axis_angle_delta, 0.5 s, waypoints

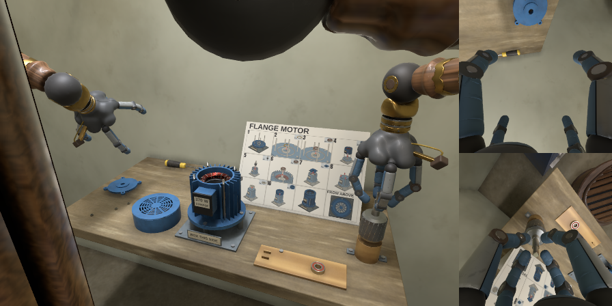R 553 -428 184, 0 0 -100, -1 100 0, 36, tips 0 -27 179, 28 0 179, 0 28 179, -28 0 179. L 581 410 289, 77 27 -57, -54 75 -38, 190, tips 0 105 179, 105 0 179, 1 -104 179, -105 0 179. Base. Camera -138 -316 569, 85 35 -39, 37 -93 -2

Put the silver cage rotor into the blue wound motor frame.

right position: 0.0 0.0 -0.8; rotation: -0.46 -0.40 0.79 0.2; gripper: 3.2; thumb: 0.0 0.3 0.0; index: -0.3 0.0 0.0; middle: 0.0 -0.3 0.0; ring: 0.2 0.0 0.0
left position: 0.0 0.0 0.0; gripper: 19.0; thumb: 0.0 0.0 0.0; index: 0.0 0.0 0.0; middle: 0.0 0.0 0.0; ring: 0.0 0.0 0.0
base: 0.0 0.0 0.0
